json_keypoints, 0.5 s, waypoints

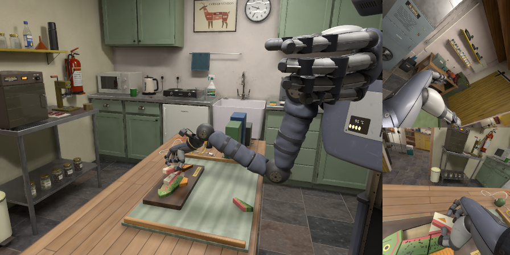R 353 -622 902, 38 4 -92, 18 -98 3, 17, tips 17 24 107, 17 67 108, 7 45 64, -10 42 56, -22 41 51. L 573 79 1370, 77 -64 -1, -63 -77 12, 96, tips 15 12 123, 21 -106 124, 4 -106 125, -13 -107 122, -28 -104 102. Base. Camera 826 288 1358, -51 -82 -26, -85 53 1
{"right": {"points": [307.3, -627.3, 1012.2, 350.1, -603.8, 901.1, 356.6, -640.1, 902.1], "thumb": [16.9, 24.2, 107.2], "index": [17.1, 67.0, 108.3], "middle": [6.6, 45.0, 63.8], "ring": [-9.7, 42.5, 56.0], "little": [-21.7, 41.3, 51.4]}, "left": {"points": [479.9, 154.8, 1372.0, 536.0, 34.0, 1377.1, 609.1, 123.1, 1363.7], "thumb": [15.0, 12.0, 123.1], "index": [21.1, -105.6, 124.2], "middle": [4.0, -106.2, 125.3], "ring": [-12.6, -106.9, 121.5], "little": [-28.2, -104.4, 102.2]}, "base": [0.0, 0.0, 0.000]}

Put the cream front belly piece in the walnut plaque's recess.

{"right": {"points": [352.0, -621.8, 1010.6, 387.9, -590.0, 900.0, 399.4, -608.3, 900.6], "thumb": [16.8, 26.5, 105.7], "index": [17.8, 60.6, 105.8], "middle": [6.6, 44.9, 64.2], "ring": [-9.8, 42.6, 55.7], "little": [-21.3, 41.3, 52.1]}, "left": {"points": [479.4, 154.7, 1372.0, 535.6, 33.9, 1377.1, 608.6, 123.1, 1363.7]}}
